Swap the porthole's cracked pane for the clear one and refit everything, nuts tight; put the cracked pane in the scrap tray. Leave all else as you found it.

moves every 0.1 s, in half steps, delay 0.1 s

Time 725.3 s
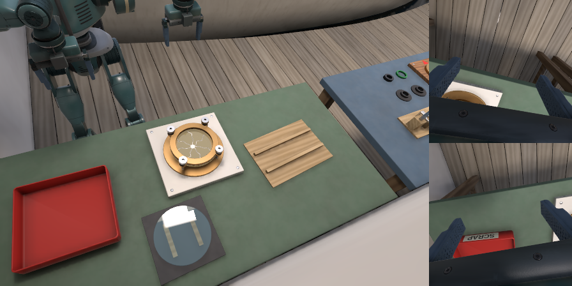C557 R406643387500600499590500544110e333598376 L484645451500600499590500544110e492595526

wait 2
L502502496497500499500
L507504493494498499500
L513508487489496497500e501508509
L517510482485496495500e500510512
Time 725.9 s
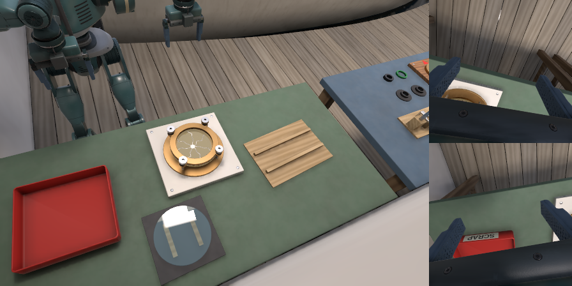C557 R406643387500600499590500544110e333598376 L485645450501600497589501545110e492595526

L520510476480496494500e501516513
L524512471477496493500e502522515
L529512463472496494500e502526515
L530512458469496491500e503530517
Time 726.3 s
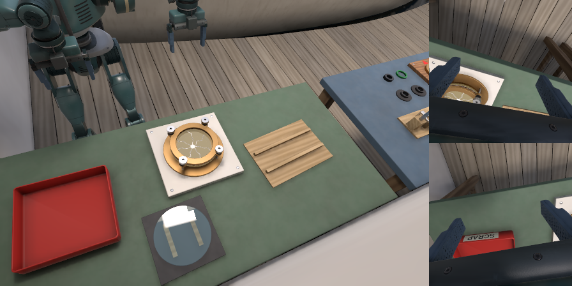C557 R406643387500600499590500544110e333598376 L489648445505598482588504547110e492598529

L530510450463498490500e503534517
L530506446460500489500e505538516
L526502439459502490500e507542512
L520496433455504488500
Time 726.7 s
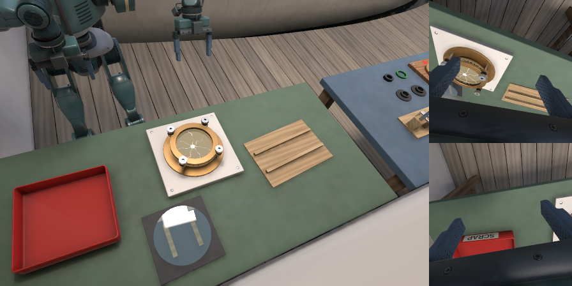C557 R406643387500600499590500544110e333598376 L495649434511590457588511546110e493605532

L511490427452508487500
L498480421449514487500e510552501
L484472418447518486500e512554493
L468460414443526484500e514552484
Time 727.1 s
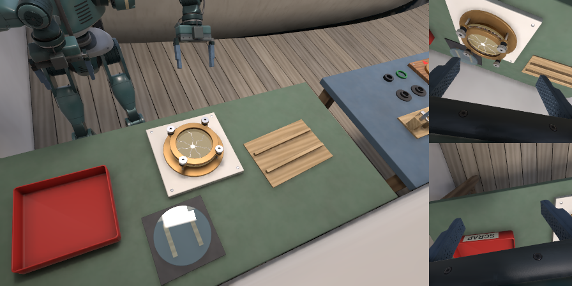C557 R406643387500600499590500544110e333598376 L496646419513568428592518534110e495615533

L448442412440536476500
L446420416439544458500
Re500502500 L456398426438546430500e514540465
L462380439434544405500e513532461
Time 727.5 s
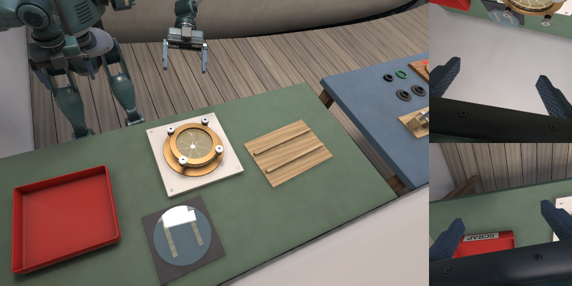C557 R406643387500600499590500544110e333598376 L486633402501530405600503502110e498626528

L450366453428538387500e513524457
L432366470424532378500
L412372487421528373500
L393392503417526370500
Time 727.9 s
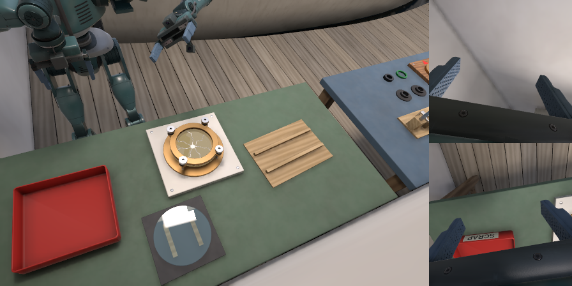C557 R406643387500600499590500544110e333598376 L474606393480484403569427498110e500631519

L378416517414524370500e510502440
L370446526412522373500e509494443
L364474535409524376500e508484441
L368504542408526378500e506478445
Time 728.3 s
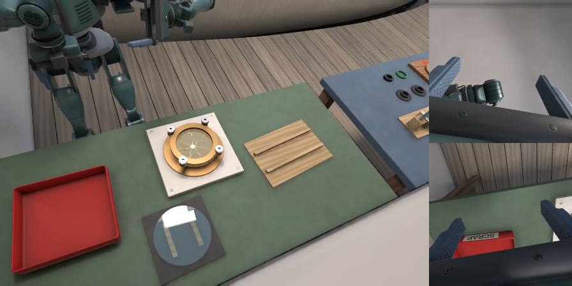C557 R406643387500600499590500544110e333598376 L449591398439466428491413548110e503631508

L381532543409528380500e504472446
L399556542410532386500e502468447
L420578538415536390500e497462450
L444590535419542393500e494452452
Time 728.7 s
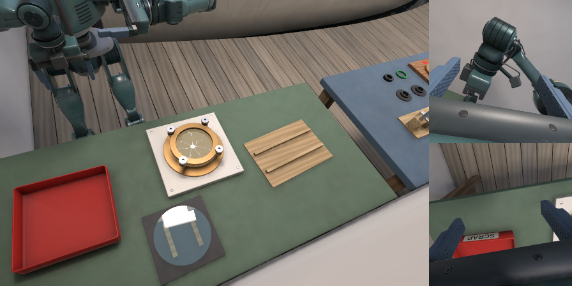C557 R406643387500600499590500544110e333598376 L426599407408495460461487591110e503626496

L472596527428546399500e494454459
L497596521435548404500e490454461
L518590514443550408500e488450465
L539582509452550412500e487450471
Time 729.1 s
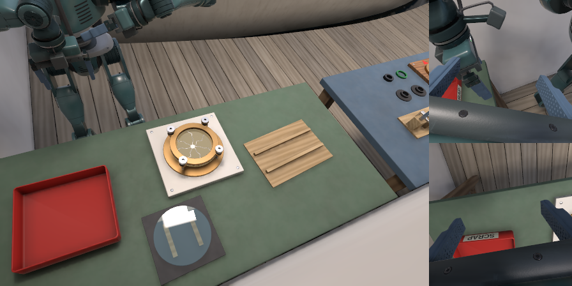C557 R406643387500600499590500544110e333598376 L422619412413546481507549587110e502617487

L554568504461548418500e485448476
L564558505473546423500e485452479
L570548511486540429500e484456482
L571538512496534437500e484460486
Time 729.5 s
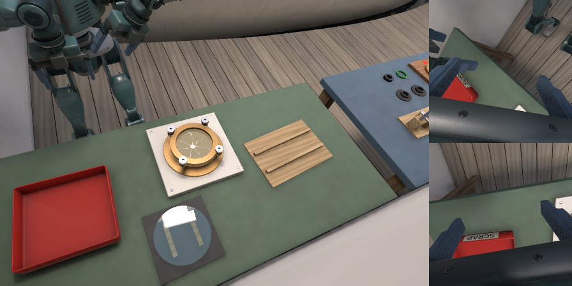C557 R406643387500600499590500544110e333598376 L434633413446584489563548561110e499607482

L568524512500530443500e485460491
L563514510502526450500e486466492
L557506509501520457500e489472497
L550500509504516465500e491478496
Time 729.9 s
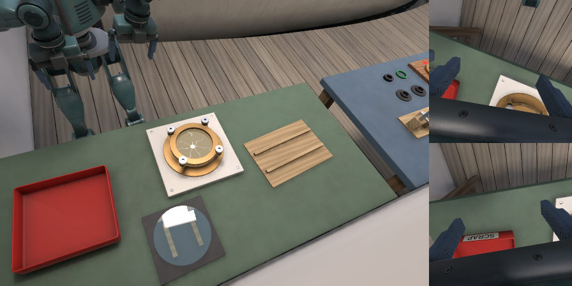C557 R406643387500600499590500544110e333598376 L448637415481598497587518545110e496599480

L540496508505512474500e492482495
L529498505505508481500
L517498501502504487500
hold
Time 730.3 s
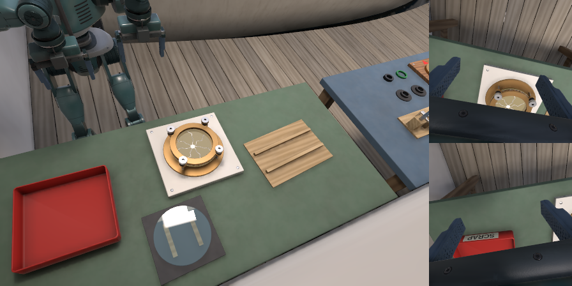C557 R406643387500600499590500544110e333598376 L455637416499600500592501538110e495595480

hold
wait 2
B503503500
B507507499
B512512499
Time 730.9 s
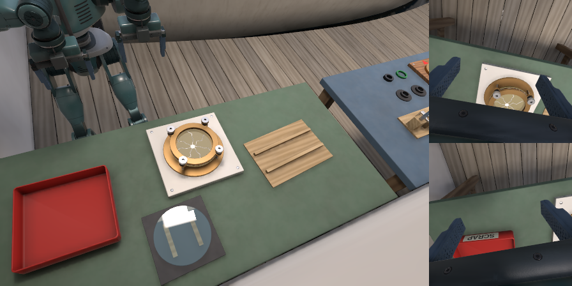C557 R406643387500600499590500544110e333598376 L456637416500600500592500538110e495595479

B517517498
B521521498
B524524497
B527528497
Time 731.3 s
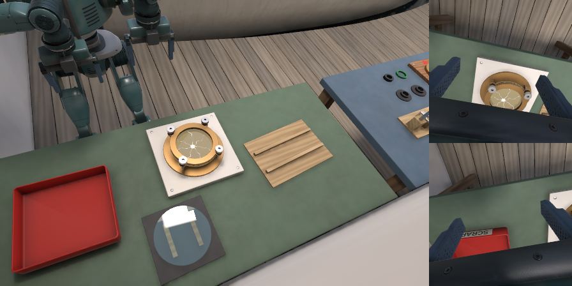C557 R415643383500600499590500543110e341598373 L464637413500600500593500538110e503595476

B531531497
B534534496
B536536496
B537538496
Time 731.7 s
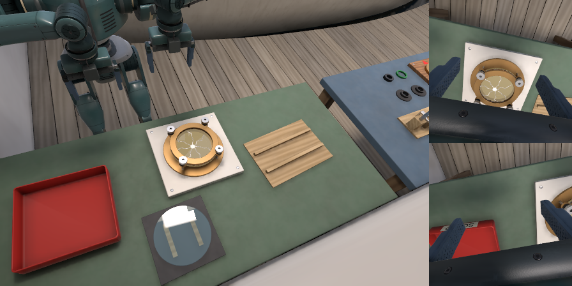C557 R430643378500600499591500542110e357598368 L480637406500600500593500537110e520595469

L501500502 B538539496
B539539496
B540540495
B540539496
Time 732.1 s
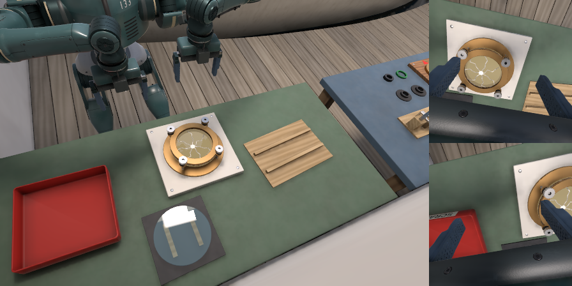C557 R450643370500600499591500541110e377598361 L501637398500600500593500536110e541595460

B539539496
B537537496
B535536496
B534534496
